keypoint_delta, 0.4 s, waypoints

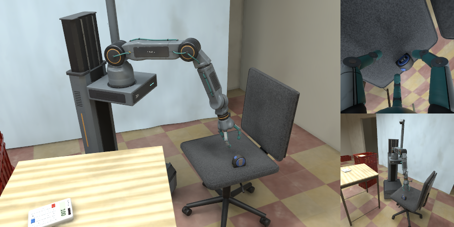R 290 960 1501, 28 96 -2, 61 -20 -77, 75, tips 0 -46 146, 39 22 147, -40 23 147. Camera 1549, -2 46 89, 100 5 0

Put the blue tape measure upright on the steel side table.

R499499409543485533481509488t500500500i500500500m500500500
